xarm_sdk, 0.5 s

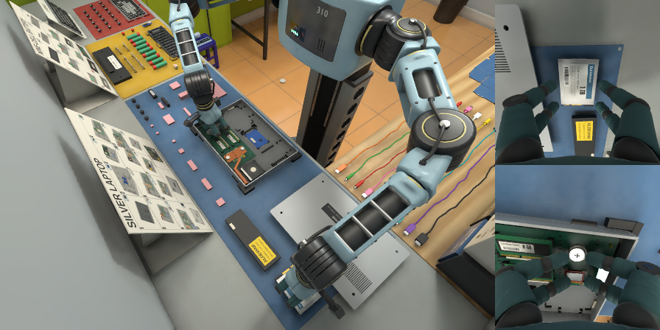R 417 -112 16, -11 -1 -99, 11 -99 -1, 18, tips 19 -17 109, 19 17 109, -19 17 109, -19 -17 109. L 549 452 59, 0 0 -100, 100 -6 0, 57, tips 18 37 131, 19 -36 131, -19 -37 131, -19 36 131. Base. Camera 703 467 750, -33 -44 -84, -78 62 -2
right.set_servo_cartesian([416.9, -112.2, 16.0, -179.7, 6.3, 6.1])
right.set_gripper_position(137)
right.move_thumb(18.6, -17.3, 108.9)
right.move_index(18.6, 16.9, 109.1)
right.move_middle(-18.6, 16.7, 109.1)
right.move_ring(-18.6, -16.7, 109.0)
left.set_servo_cartesian([549.0, 452.3, 58.6, 179.9, 0.2, 86.8])
left.set_gripper_position(434)
left.move_thumb(18.4, 36.8, 131.3)
left.move_index(18.6, -36.5, 131.0)
left.move_middle(-18.6, -36.5, 130.9)
left.move_ring(-18.6, 36.3, 131.0)
base.move(0.0, 0.0, 0.0)

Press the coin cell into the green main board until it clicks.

right.set_servo_cartesian([414.7, -112.7, 23.3, -180.1, 12.6, 6.1])
right.set_gripper_position(138)
right.move_thumb(18.5, -17.2, 108.9)
right.move_index(18.6, 17.2, 109.3)
right.move_middle(-18.6, 17.1, 109.4)
right.move_ring(-18.6, -17.1, 109.3)
left.move_thumb(18.4, 36.4, 131.2)
left.move_index(18.6, -36.8, 131.0)
left.move_middle(-18.6, -36.0, 130.9)
left.move_ring(-18.6, 36.6, 131.0)
